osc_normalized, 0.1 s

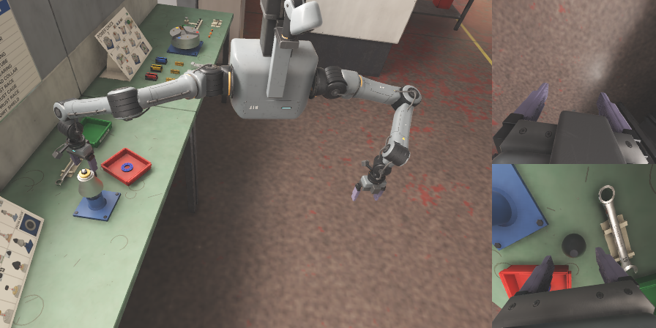R 135 -777 976, -1 0 -100, -46 -89 0, 78. L 298 444 917, 0 0 -100, 0 -100 0, 94. Base. Camera 1147 -259 2043, -68 12 -72, 9 99 8

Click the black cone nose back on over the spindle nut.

[-0.003, -0.002, -0.014, 0.000, 0.000, 0.000, -0.66, 0.000, 0.000, 0.000, 0.000, 0.000, 0.000, -1.00, 0.000, 0.000, 0.000]
